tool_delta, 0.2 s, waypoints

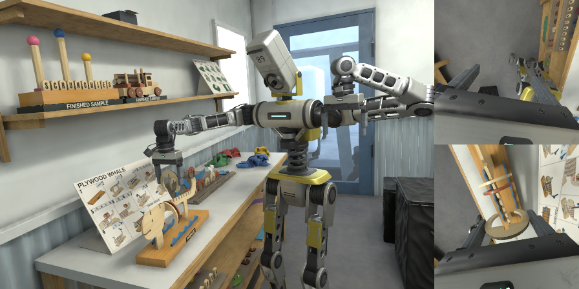R -211 321 1077, 0 100 1, -91 0 43, 87. L 402 163 942, 0 100 0, -72 0 69, 110. Base. Camera 553, -2 18 98, 100 9 0

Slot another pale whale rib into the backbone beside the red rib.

R527491502501501490490 L500500500 B500500500
